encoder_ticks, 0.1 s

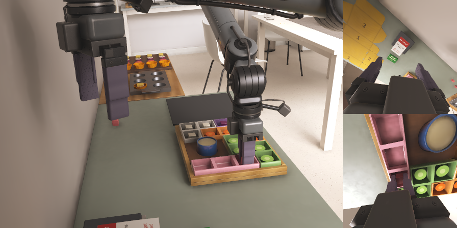R joints -7 10 -82 71 11 -60 88, 31 21 42, -1 0 -100, -27 -96 0, 20. L joints -1 13 -24 114 25 -108 13, 394 187 337, 5 4 -100, 22 -98 -3, 94. Torso joints 752. Base. Camera 462 658 517, -32 -86 -41, -93 37 -7
1963,2159,1111,2853,2176,1367,3052,20,2036,2191,1773,3347,2337,818,2199,94,752,0,0,2048

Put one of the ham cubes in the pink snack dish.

1963,2156,1113,2843,2175,1373,3052,35,2036,2191,1773,3347,2337,818,2199,94,752,0,0,2048
